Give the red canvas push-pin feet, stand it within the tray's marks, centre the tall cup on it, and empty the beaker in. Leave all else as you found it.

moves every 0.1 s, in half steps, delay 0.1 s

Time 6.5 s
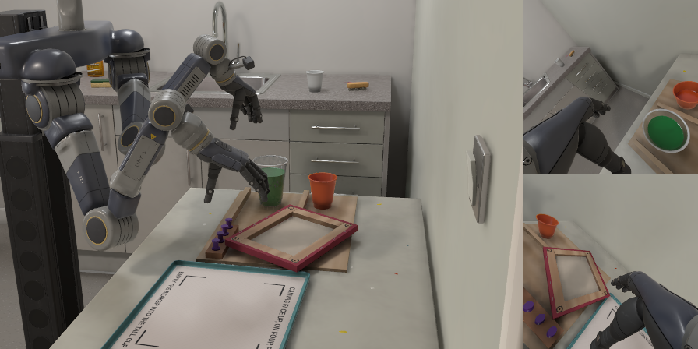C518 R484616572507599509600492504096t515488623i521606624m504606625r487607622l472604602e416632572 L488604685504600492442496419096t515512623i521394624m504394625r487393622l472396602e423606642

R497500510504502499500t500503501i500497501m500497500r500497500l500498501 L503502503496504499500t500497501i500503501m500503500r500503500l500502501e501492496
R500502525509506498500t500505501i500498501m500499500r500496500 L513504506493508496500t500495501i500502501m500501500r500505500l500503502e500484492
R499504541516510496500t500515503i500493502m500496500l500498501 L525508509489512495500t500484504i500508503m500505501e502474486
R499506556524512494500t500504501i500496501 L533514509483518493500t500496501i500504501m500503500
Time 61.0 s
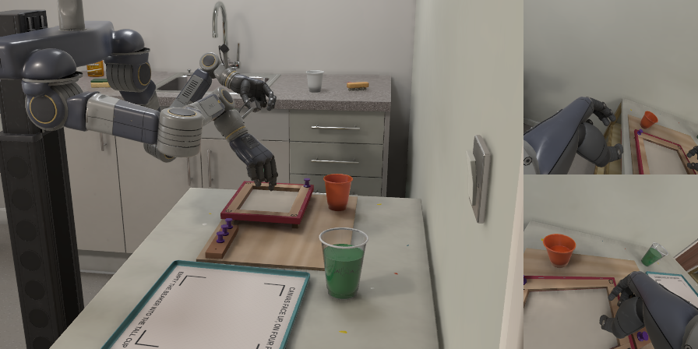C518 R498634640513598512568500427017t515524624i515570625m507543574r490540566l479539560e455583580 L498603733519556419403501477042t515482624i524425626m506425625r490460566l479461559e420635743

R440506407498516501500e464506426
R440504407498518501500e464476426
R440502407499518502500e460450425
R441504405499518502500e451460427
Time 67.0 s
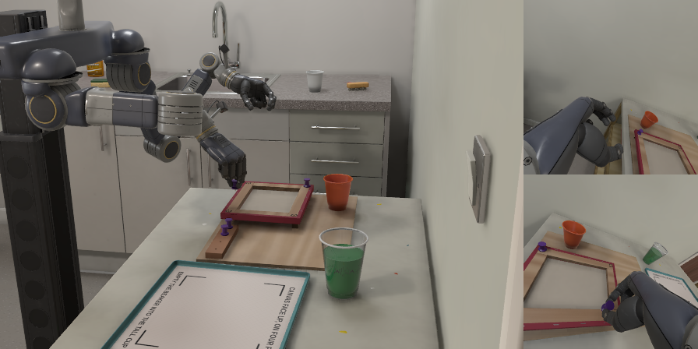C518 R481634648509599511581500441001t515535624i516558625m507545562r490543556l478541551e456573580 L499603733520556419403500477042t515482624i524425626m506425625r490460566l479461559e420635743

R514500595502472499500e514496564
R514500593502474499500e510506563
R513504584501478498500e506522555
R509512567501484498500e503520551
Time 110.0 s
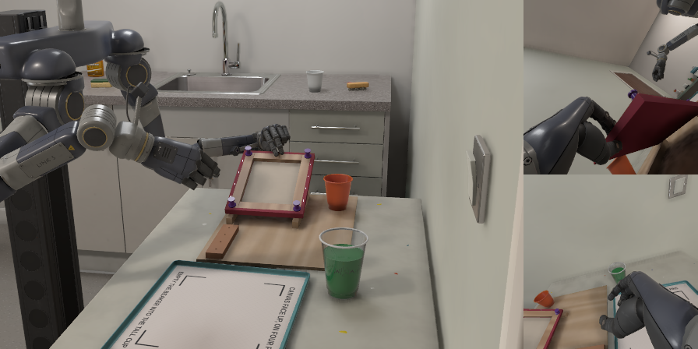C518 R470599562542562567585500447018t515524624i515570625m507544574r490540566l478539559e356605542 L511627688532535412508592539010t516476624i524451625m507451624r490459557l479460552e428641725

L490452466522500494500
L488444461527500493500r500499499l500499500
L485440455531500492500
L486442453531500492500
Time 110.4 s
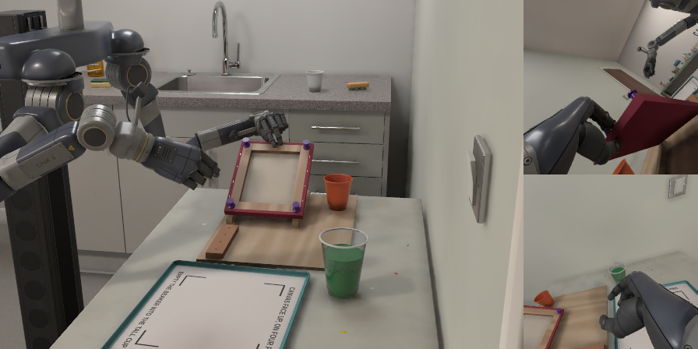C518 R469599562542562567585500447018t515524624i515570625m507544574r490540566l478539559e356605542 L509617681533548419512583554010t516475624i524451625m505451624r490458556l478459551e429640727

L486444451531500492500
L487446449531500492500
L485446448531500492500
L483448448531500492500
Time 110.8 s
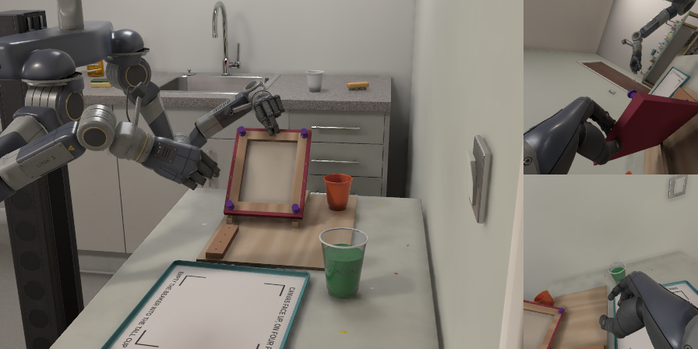C518 R469599562542562567585500447018t515524624i515570625m507544574r490540566l478539559e356605542 L507606670536565433517566573010t516475624i524451625m505451624r490457556l478458551e436636730

L484450446529500491500e563450521
L485450446527500493500
L486450451527500493500
L485452455527498493500t504465486i494519490
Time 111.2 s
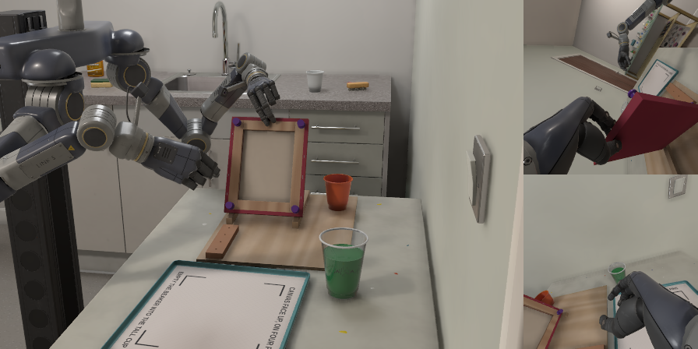C518 R469599562542562567585500447018t515524624i515570625m507544574r490540566l478539559e356605542 L504594657541578452520544588010t515475624i524450625m505450625r490457556l478458551e454621734

L486456461527498493500
L486462469528498495500m499516490
L487470480528496495500
L489478489529496493500
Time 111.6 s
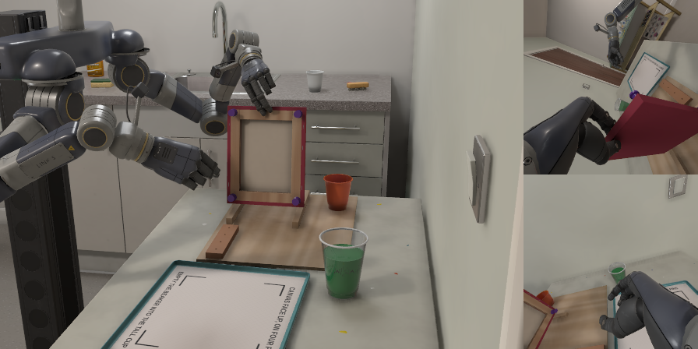C518 R470599562542562567585500447018t515524624i515570625m507544574r490540566l478539559e356605542 L502587650544584468520525595010t514474624i524451625m506449625r490457556l478458551e465609733

L489486493527496493500
L491492495526496495500
L490496497526498495500
L491498495524498496500
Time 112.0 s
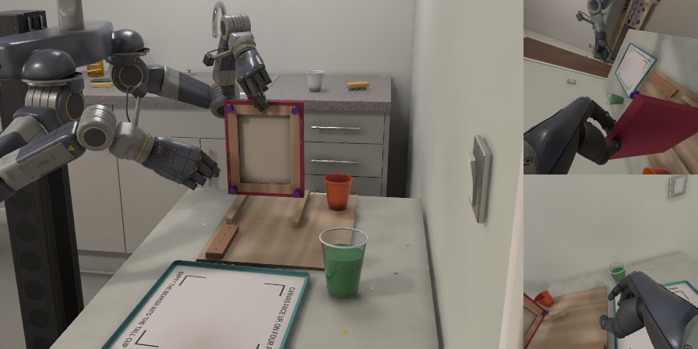C518 R469599562542562567585500447018t515524624i515570625m507544574r490540566l478539559e356605542 L500584649549586488518504598010t515475624i524451625m507449625r490457556l478458551e472595730

L493498496519496497500
L494500498516498496500
L494500500511500497500
L496498501506500500500
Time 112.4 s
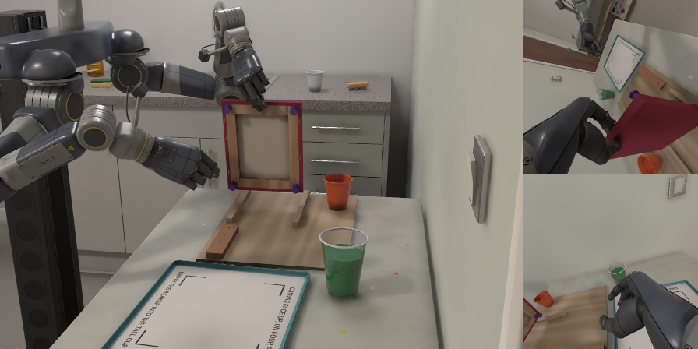C518 R469599562542562567585500447018t515524624i515570625m507544574r490540566l478539559e356605542 L499584648552585503516486598010t515475624i524450625m507449624r490457556l478458551e476586727

hold
hold
L497498503501500498500
Lt505465487
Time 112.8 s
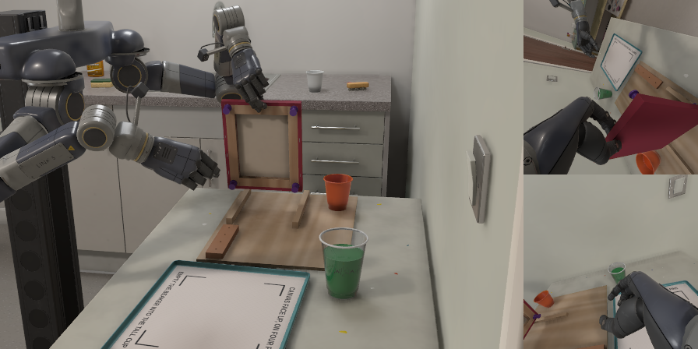C518 R469599562542562567585500447018t515524624i515570625m507544574r490540566l478539559e356605542 L499584648552585505516485598010t515475624i524450625m507450624r490457556l478458551e476586726

B500497500
B500488498
B499475496
B498463495
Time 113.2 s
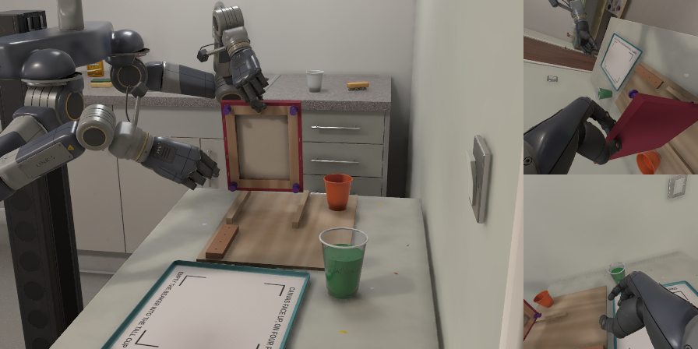C518 R469598559542562566584500447018t515524624i515570625m507544574r490540566l478539559e354605537 L498584646552585504516485598010t516475624i524450625m507450624r490457556l478458551e475586721

B498453494
B498447492
B498444492
B498444492
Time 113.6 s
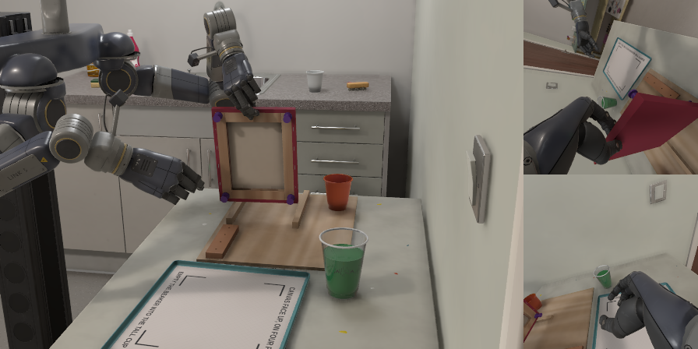C518 R461599535544562566583500445018t515524624i515570625m507544574r490540566l478539559e345605516 L492584621552585504518484597010t516475624i524450625m507450624r490457556l478458551e471586697

B498447492
B498454493
B498463495
B499474496
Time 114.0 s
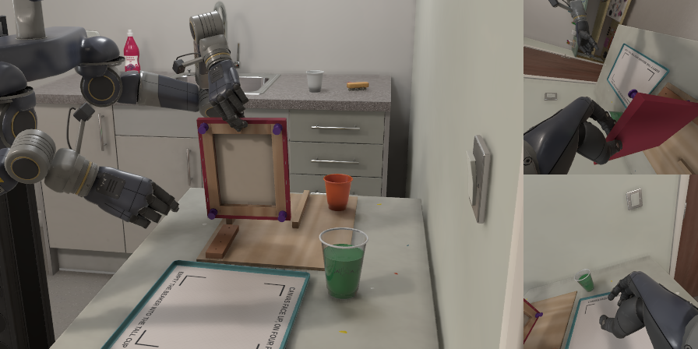C518 R453599511545561565582500443018t515524624i515570625m507544574r490540566l478539559e337605496 L486584596553585503520484597010t516475624i524450625m507451624r490457556l478458551e467586675

B500486498
B501493499
B502489498
B504477496
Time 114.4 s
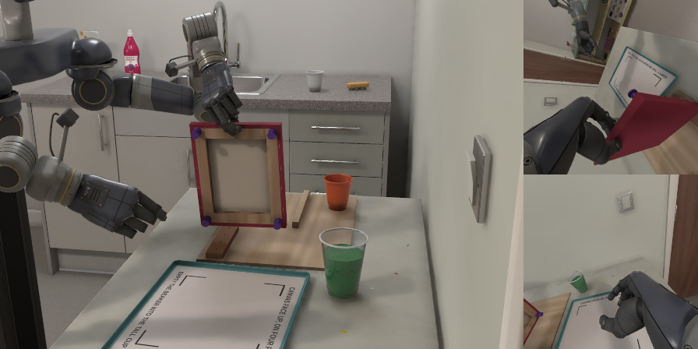C518 R451599506545562564582500442018t515524624i515570625m507544574r490540566l478539559e336604490 L484584591552585502521485597010t516475624i524451625m507451624r490457556l478458551e466586669

B507464495
B509453494
Lt504464486i494520490m498513492 B510446493
B510444492
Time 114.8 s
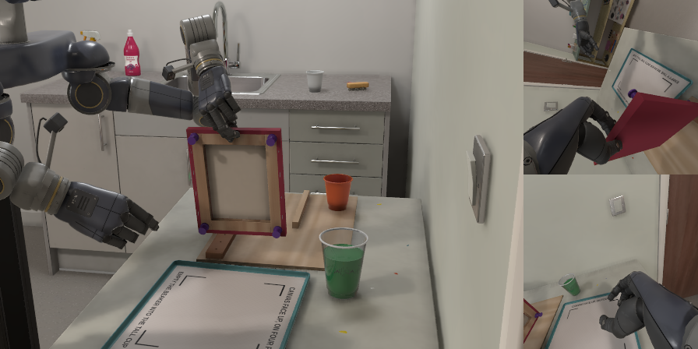C518 R448599486546562563581500441018t515524624i515570625m507544574r490540566l478539559e332605472 L483584570552585501523485596010t516475624i524451625m507451624r490457556l478458551e466586646

B510445492
B509448493
B508454494
B507462494
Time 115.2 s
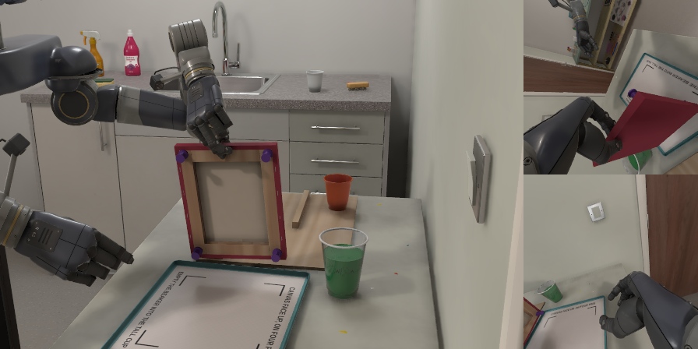C518 R443599460548562563579500439018t515524624i515570625m507544574r490540566l478539559e327605449 L480584543553585500525484596010t517475624i523450626m506451624r490457556l478458551e465586621

B506472495
B503485498
hold
Lt502465486i494520489
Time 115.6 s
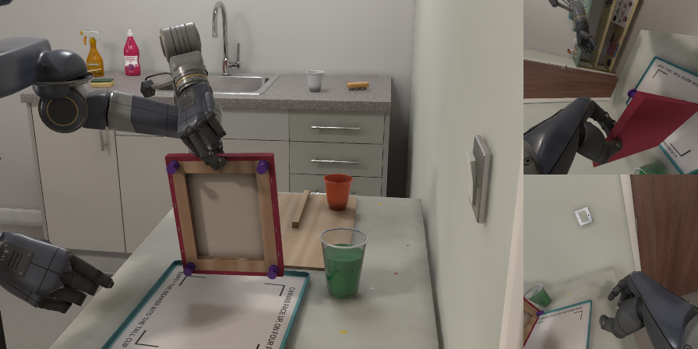C518 R440599448549561562579500438018t515524624i515570625m507544574r490540566l478539559e325604441 L478584531553585500526484595010t517475624i523450626m506451624r490457556l478458551e464586613

hold
hold
hold
hold
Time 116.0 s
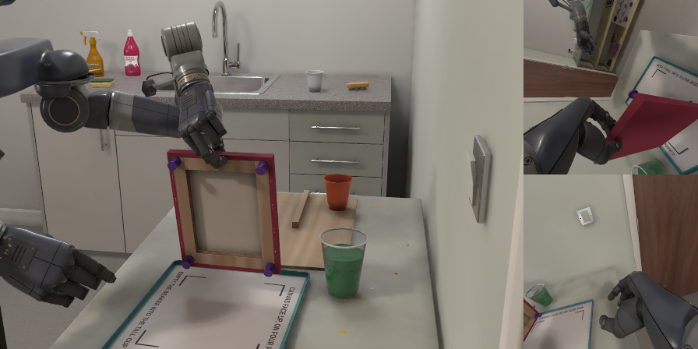C518 R441599450548562562579500438018t515524624i515570625m507544574r490540566l478539559e325605441 L478584533552585500526485595010t516475624i524451625m506451624r490457556l478458551e464586612

hold
hold
L497500503502500499500
L496506501507498498500
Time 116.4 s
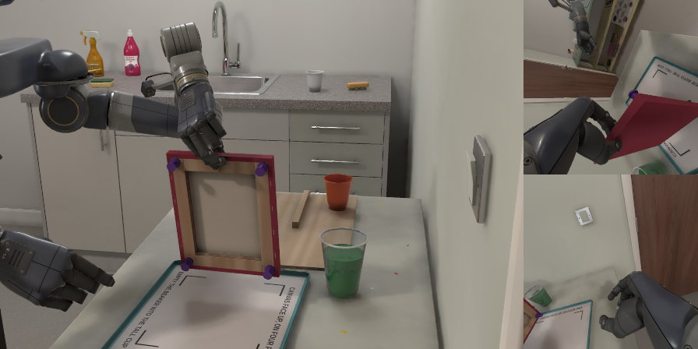C518 R440599449548562562579500438018t515524624i515570625m507544574r490540566l478539559e325605441 L478584532553585500526484595010t516475624i524451625m506451624r490457556l478458551e464586612

L494514498511498497500
L492520498518498495500
L490524497522496494500
L491528495525496492500
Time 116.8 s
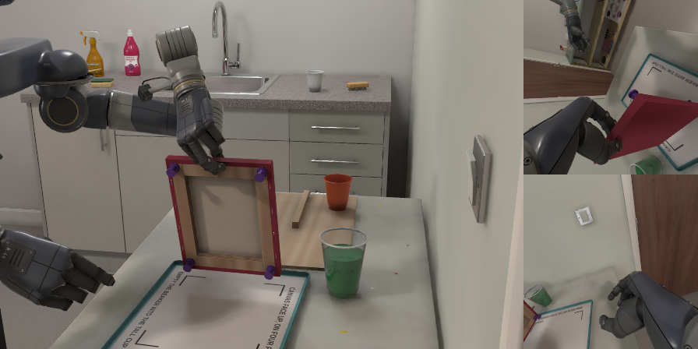C518 R441599449548562562579500438018t515524624i515570625m507544574r490540566l478539559e325605441 L478588532555583510523473593010t516475624i524451625m506451624r490457556l478458551e465583609

L491532495527496491500e507466481
L491532495527496491500e507454483
L490530497525496492500e504460476
L490528497522496494500e503464480
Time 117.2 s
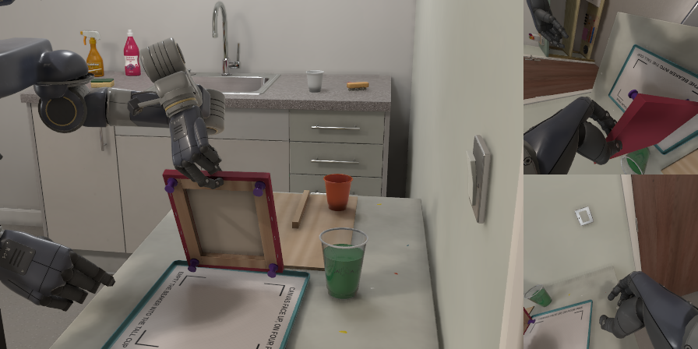C518 R440599449548562562579500438018t515524624i515570625m507544574r490540566l478539559e325605441 L476594531559576526519456588010t516475624i524451625m506451624r490457556l478458551e466577606

L492522498520496495500e503470480
L494516500516498496500e501476482
L496510501509498498500e501488490
L498502501e500492494
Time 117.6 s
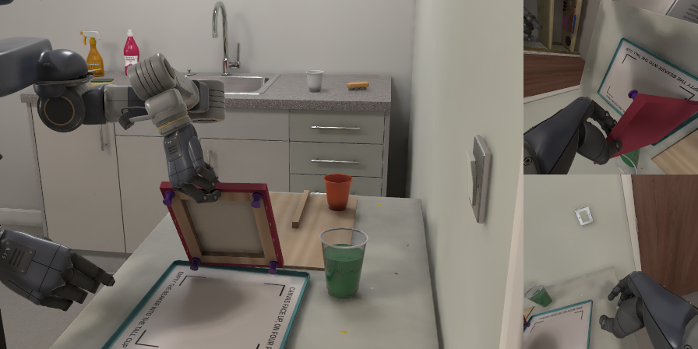C518 R440599449548562562579500438018t515524624i515570625m507544574r490540566l478539559e325604441 L475600530561569539514442580010t516476624i524451625m506451624r490457556l478458551e467570601

L498500501502500501500t503464486m498512493
hold
hold
hold
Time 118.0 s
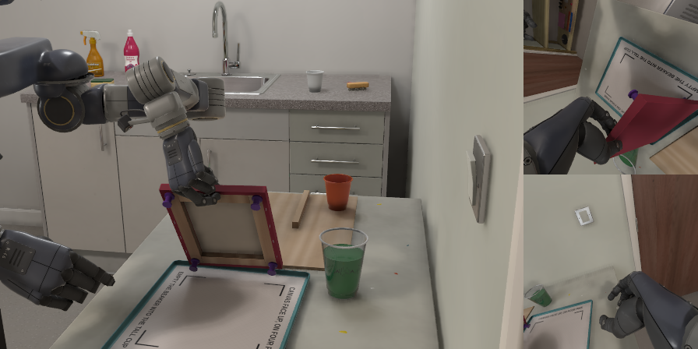C518 R440599449549562562579500438018t515524624i515570625m507544574r490540566l478539559e325605441 L475600530561569540514441580010t517476624i524451625m507451624r490457556l478458551e467570601

hold
L500500500502502501500
L501504496501504502500
L502508494501506502500
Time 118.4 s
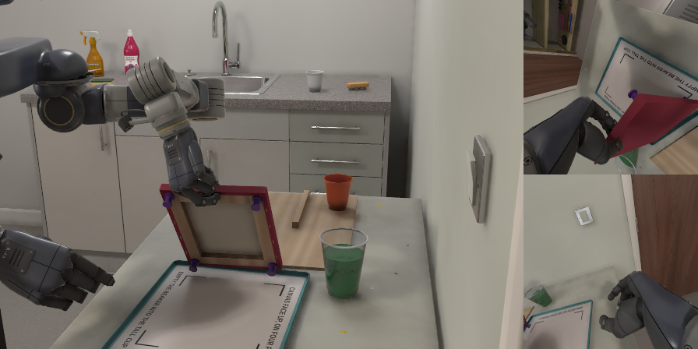C518 R440599449549562562579500438018t515524624i515570625m507544574r490540566l478539559e325605441 L475601530561569539516441579010t517476624i524451625m508451624r490457556l478458551e467570600

L502512492501506502500
L499512496501504502500
L498512499501502502500
L498508501
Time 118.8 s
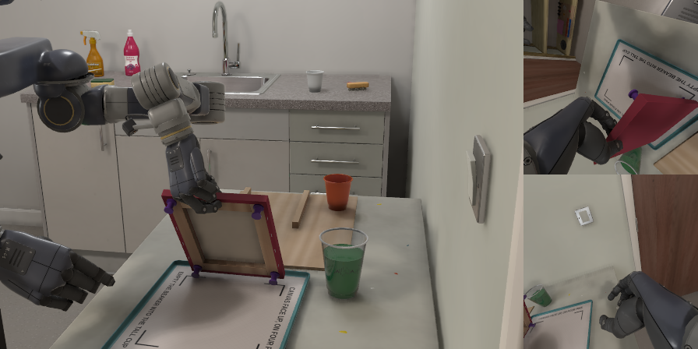C518 R440599449548562562579500438018t515524624i515570625m507544574r490540566l478539559e325605441 L476604528561570537519441579010t517476624i524451625m508451624r490457556l478458551e467572600

L499504502m497511494
L499502504
L497500503
hold
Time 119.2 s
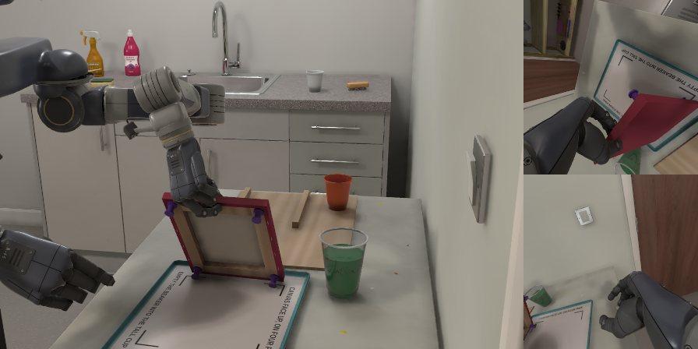C518 R440599449548562562579500438018t515524624i515570625m507544574r490540566l478539559e325605441 L476605528560570537520441579010t517476624i524451625m508451624r490457556l478458551e467573600

hold
L497502495502500499500t501471491i495515493m497509495
L495508488507500498500t500490498i498505498m499503499
L490514477513500497500t500501500i501499500m501499500
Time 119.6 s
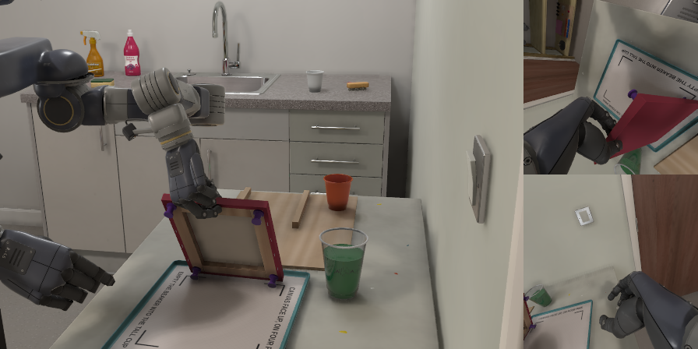C518 R440599449549562562579500438018t515524624i515570625m507544574r490540566l478539559e325605441 L476606527561570538519440578010t516476624i523450625m506451624r490457556l478458551e467573599

L488518466516500496500t501502500i502498500m501498500
L488524461516502496500t501503500i501497500m501497500
L488528461515504498500t500503499i500496499m501496499
L489530464514504502500t499507500i501485500m501482500r500500503l501502504
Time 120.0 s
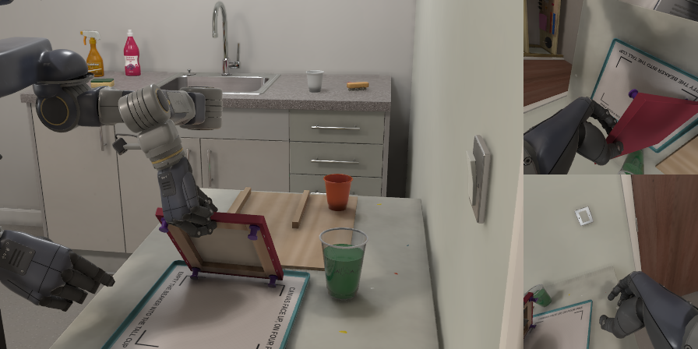C518 R440599449549562562579500438018t515524624i515570625m507544574r490540566l478539559e325605441 L474610519563563545519431570016t517479625i525447625m508448624r490457556l478458551e466572588

L492530469511506505500t499511500i500476500m500479501r500501503l500501503
L493532471508508508500t499506500i500477499m499481501r500502507l501502506e490508466
L495534472506508508500t499500500i498480497r500501503l500501503e490510468
L495536474506506508500t499495500i498494499m498496500l500500503e488512466
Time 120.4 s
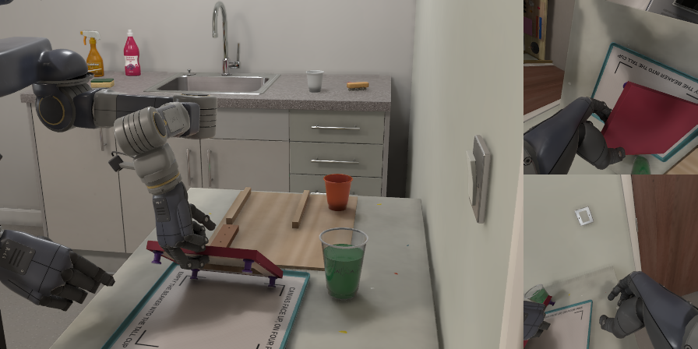C518 R440599449548562562579500438018t515524624i515570625m507544574r490540566l478539559e325604441 L472619511562562548526426562050t516487624i525420624m508423625r490459562l478461556e463574575

L494538476506506508500i499502501m498499500r500500502l500500502
L496538476506506508500i500506502m498500500
L497540479506504510500i500505501m498501500
L497542481503504511500m499502500r500500502l501500501
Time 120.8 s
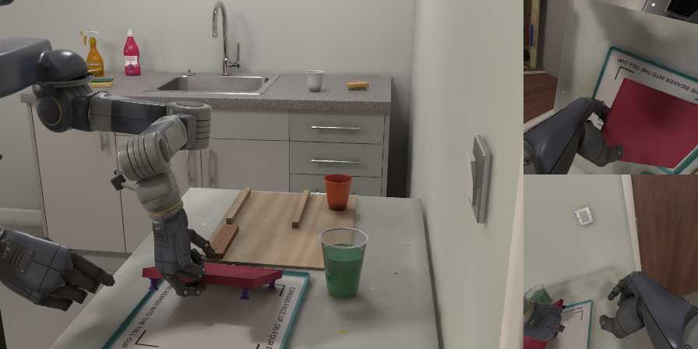C518 R440599449549562562579500438018t515524624i515570625m507544574r490540566l478539559e325605441 L471626506560563549532425557046t515483624i524421625m506421625r490459563l478461558e461577570

L498542483503504511500r500500502
L498542485504504509500i500502500m501501500l501500501
L497538487502504509500i500502500r500501501
L498534491502502509500
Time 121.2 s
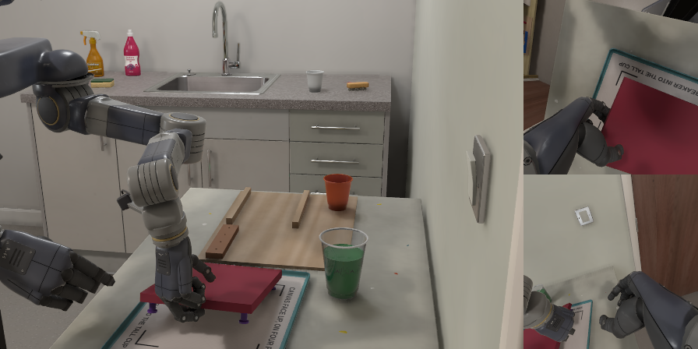C518 R440599449548562562579500438018t515524624i515570625m507544574r490540566l478539559e325605441 L471636501556566550540426554045t515483624i524423625m506423625r490459565l479461559e458582565

L500530494502502507500i500502500
L499528496503502505500i500502500
L499526498503500505500
L501524498503500505500i500502500
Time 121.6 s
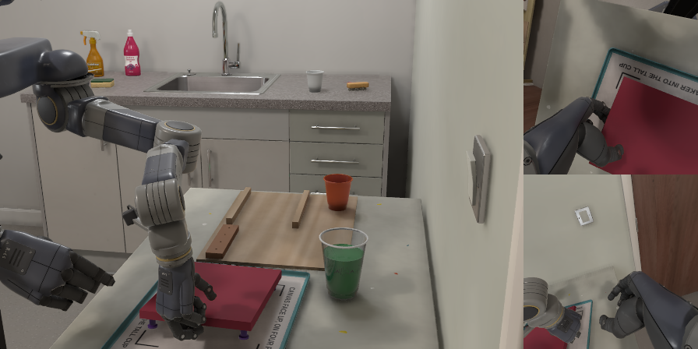C518 R440599449549562562579500438018t515524624i515570625m507544574r490540566l478539559e325605441 L471644500553568551544427552044t515483624i524423625m506423625r490460566l479461559e455586561

L501524498502500507500
L499520498e492502490
L498516499501502502500
L500508500
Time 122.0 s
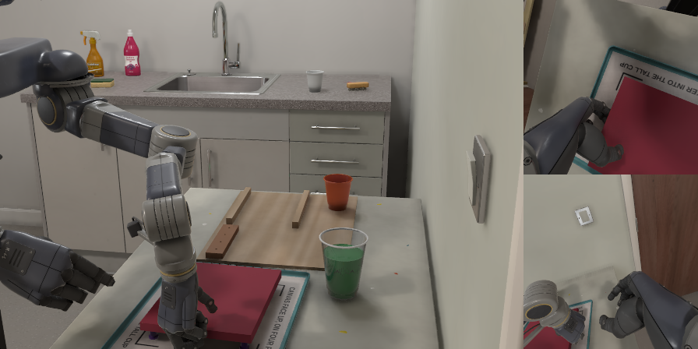C518 R440599449549562562579500438018t515524624i515570625m507544574r490540566l478539559e325605441 L471649499551569552547427550044t515483624i524424625m506423625r490460566l479461559e453587559

L498504501499500502500
Li501500500
Li500499500
hold
hold
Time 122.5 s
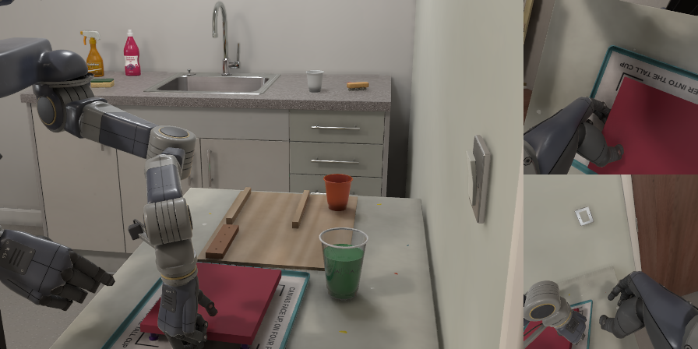C518 R440599449548562562579500438018t515524624i515570625m507544574r490540566l478539559e325605441 L471650498550569552548428550043t515483624i524424625m506424625r490460566l479461559e453587558

L498498499
L499498496
L496498491
L493496486m500498500
L492486483
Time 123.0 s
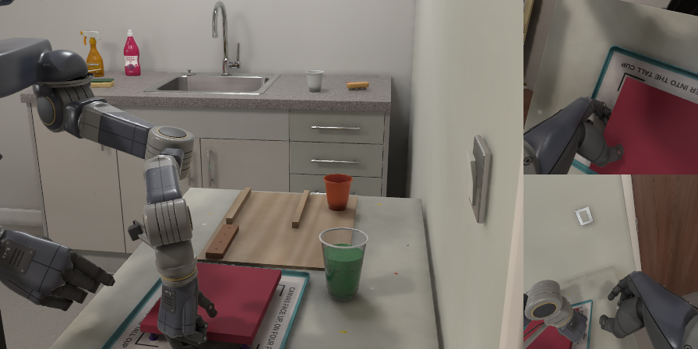C518 R440599449549562562579500438018t515524624i515570625m507544574r490540566l478539559e325605441 L471650497550569552548428550043t515483624i524424625m506424625r490460566l479461559e452587557

L494474484m500499500
L497458489m500501500
L499446496498498501500m500501500
L508442508493490504500
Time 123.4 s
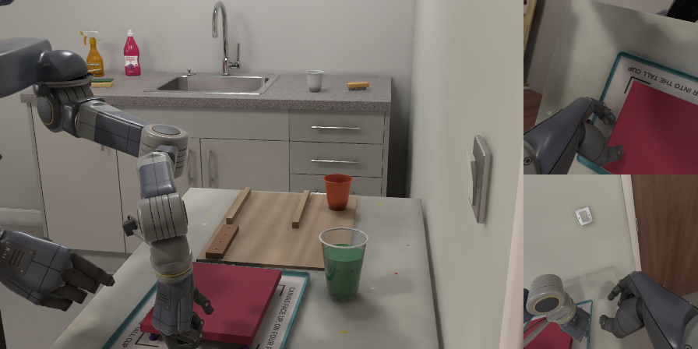C518 R440599449549562562579500438018t515524624i515570625m507544574r490540566l478539559e325605441 L470643493550569552548428550044t515483624i524424625m506423625r490460566l479461559e450583553

L520448526488478507500
L533458540480468511500e541490563
L542466551473460516500e547498579
L545470556471456517500e542510590
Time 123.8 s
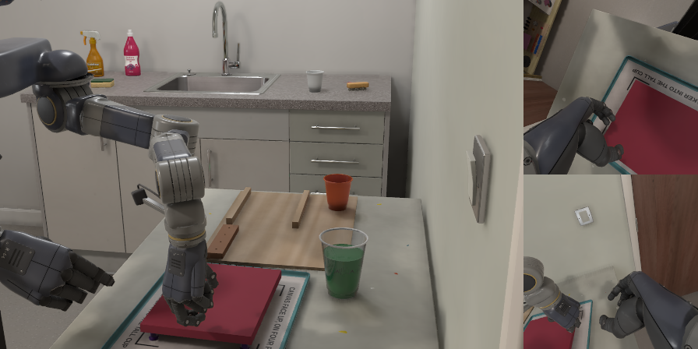C518 R440599449549562562579500438018t515524624i515570625m507544574r490540566l478539559e325605441 L473634497538577552543436563044t515483624i524424625m506424625r490460566l479461559e456581561

L545474556471456517500e533514592
L545476556471456517500
L543476557473456517500
L543476557473456516500
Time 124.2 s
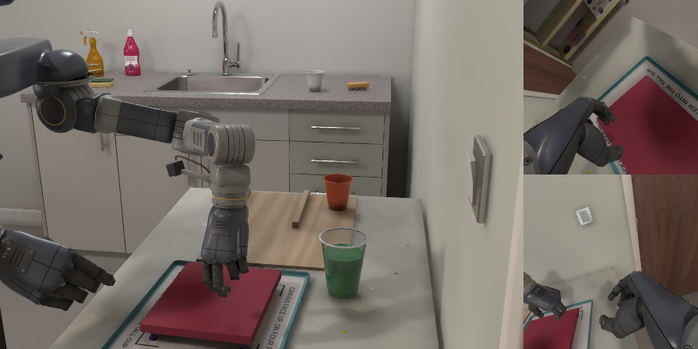C518 R440599449548562562579500438018t515524624i515570625m507544574r490540566l478539559e325605441 L483628509511591541524458587044t515483624i524424625m506424625r490460566l479461559e464584582

L545476558473456516500
L545476558471456517500
L544478560471456517500
L544478560471456517500e485530572
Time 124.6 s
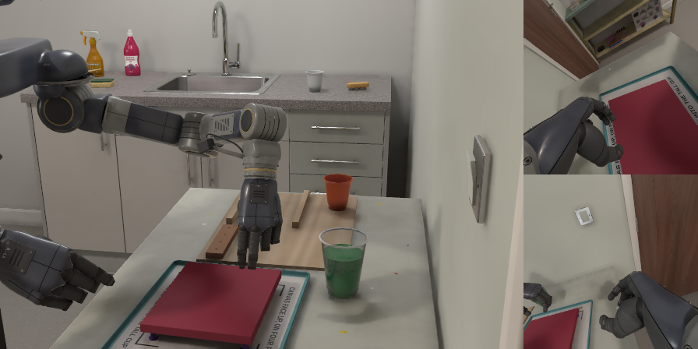C518 R440599449549562562579500438018t515524624i515570625m507544574r490540566l478539559e325605441 L492623520489597520496480598044t515483624i524424625m506424625r490460566l479461559e464590601

L542478559471456517500e482528568
L540478558473456516500
L540480558473456517500
L540480558471456517500
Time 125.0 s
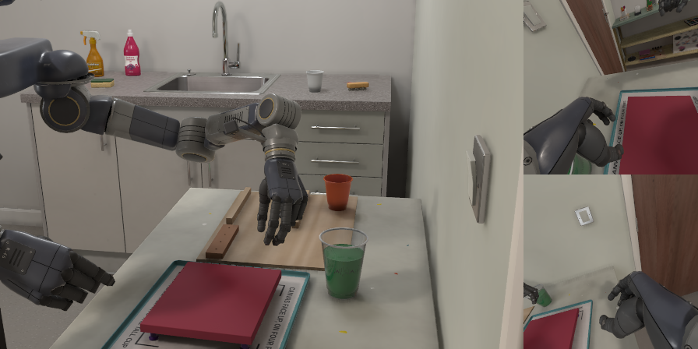C518 R440599449549562562579500438018t515524624i515570625m507544574r490540566l478539559e325605441 L502618533473596488460501592044t515483624i524424625m506424625r490460566l479461559e459600619

L540482558471456515500
L538486558471458515500
L538490558471458517500e465532536
L538494558473456517500
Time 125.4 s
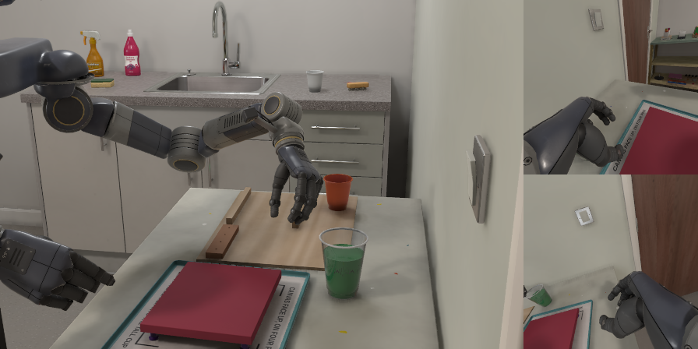C518 R440599449548562562579500438018t515524624i515570625m507544574r490540566l478539559e325605441 L510615543471587461434512575044t515483624i524424625m506424625r490460566l479461559e453606626

L538498558473456517500
L536506557471456515500
L537518555471456515500
L535530555471456517500
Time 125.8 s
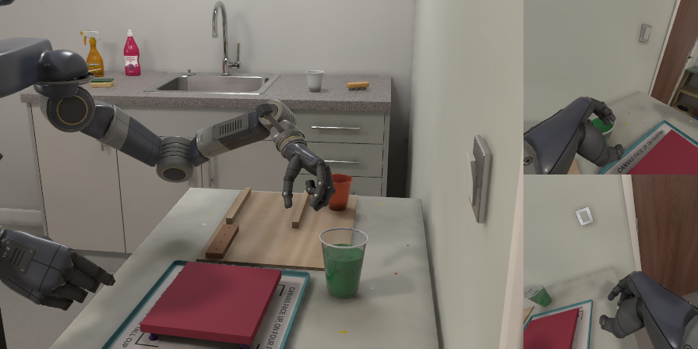C518 R440599449548562562579500438018t515524624i515570625m507544574r490540566l478539559e325605441 L521614557480570431410515541044t515483624i524424625m506424625r490460566l479461559e441617632

L535540555471456517500
L535544555473456516500e455542496
L534548551473458516500e458536493
L527546536475464514500
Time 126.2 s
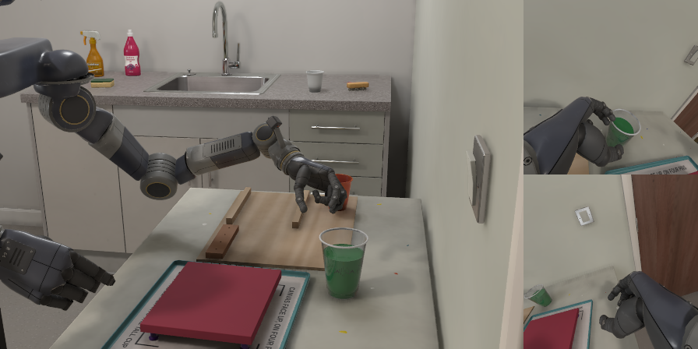C518 R440599449548562562579500438018t515524624i515570625m507544574r490540566l478539559e325605441 L529622567496553415401509510044t515483624i524424625m506424625r490460566l479461559e433625631

L521544520483472510500
L515540498490484506500
L508532479
L503522480500498500500
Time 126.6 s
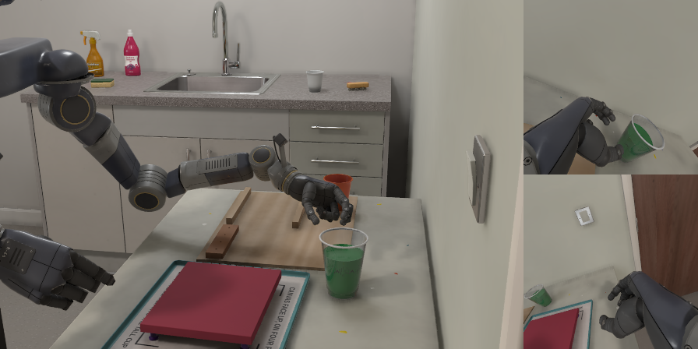C518 R440599449548562562579500438018t515524624i515570625m507544574r490540566l478539559e325605441 L535631571511541409401501488044t515483624i524424625m506424625r490460566l479461559e428631628

L501512488
hold
hold
L498498501
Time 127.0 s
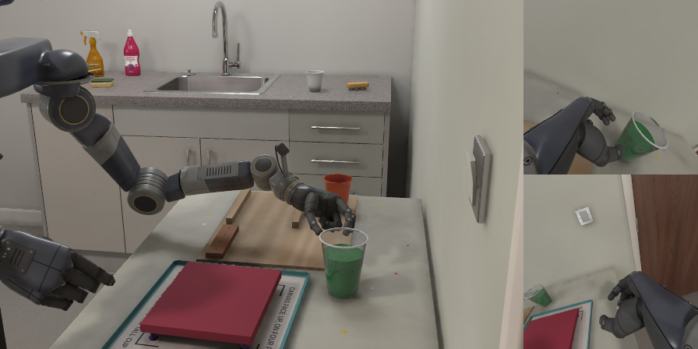C518 R440599449548562562579500438018t515524624i515570625m507544574r490540566l478539559e325605441 L535634568512541410401501487044t515483624i524424625m506424625r490460566l479461559e428632626

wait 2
Lt500501500i500498500
Lt500507501i500491502m500495501r500501505l500501501
Lt500517501i499482501m499485501r499499525l501503513
Lt500524500i498475499m498477501r497474550l499491538
Lt500522497i497483498m498477499r498442549l493459547
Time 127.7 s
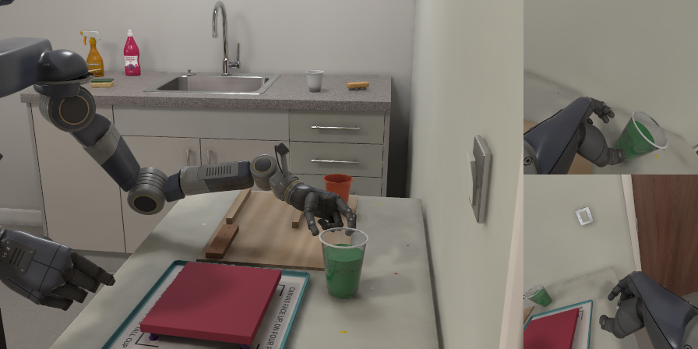C518 R440599449548562562579500438018t515524624i515570625m507544574r490540566l478539559e325605441 L535634568512541409401501487067t515494626i523410627m506414627r490462582l480464568e428632626

Lt500514497i498489497m499484498r499441529l491438530
Lm499492499r500457506l494448506
Lr500484498
Lt500501500r500492499l501490495
